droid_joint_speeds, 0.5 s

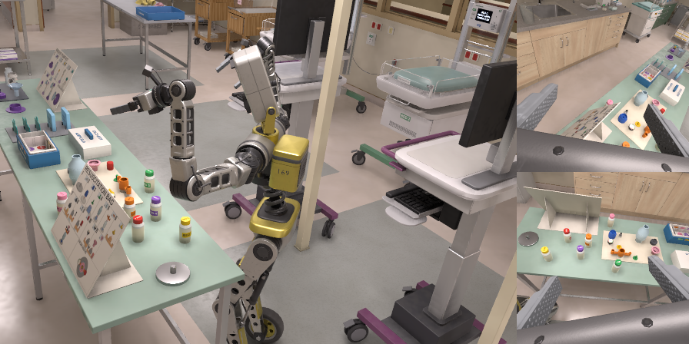R joints 122 63 -43 119 -56 91 9, 265 -165 536, 53 61 -58, 84 -44 30, 110. L joints 107 72 -28 96 -99 105 14, 379 440 589, 91 -5 -42, -6 -100 0, 110. Torso joints 446. Base. Camera -378 1729 1159, 21 -86 -46, -95 -29 10

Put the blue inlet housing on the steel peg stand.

[0.00, 0.00, 0.00, 0.00, 0.00, 0.00, 0.00, 0.00, 0.00, 0.00, 0.00, 0.00, 0.00, 0.00, 0.00, 0.00, 0.000, 0.000, 0.000, 0.630]
